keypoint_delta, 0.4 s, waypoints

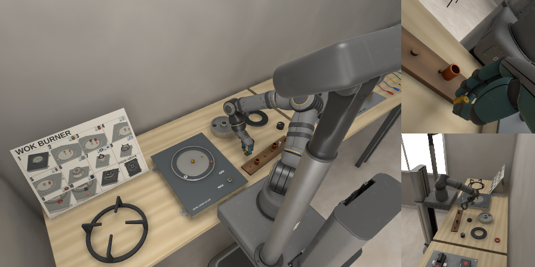R 197 876 765, 0 100 0, 51 0 -86, 6, tips 13 31 104, 20 49 105, 5 50 105. Base. Camera 938, 0 71 71, 100 1 0

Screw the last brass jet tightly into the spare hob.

R381487483497500491498500506t502514495i498492497m500494498 B500500500
